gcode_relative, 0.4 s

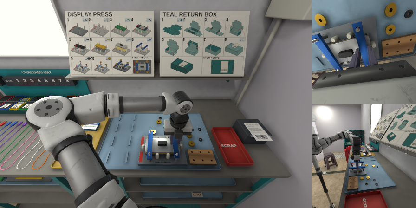R 604 -88 72, 0 0 -100, -1 -100 0, 21. Base. Head 0 38. Camera 256 0 563, 79 0 -62, 0 -100 0

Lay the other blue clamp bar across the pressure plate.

G91 G1 X0.0 Y0.0 Z-9.6 A0.0 B0.0 C0.0 S12.4
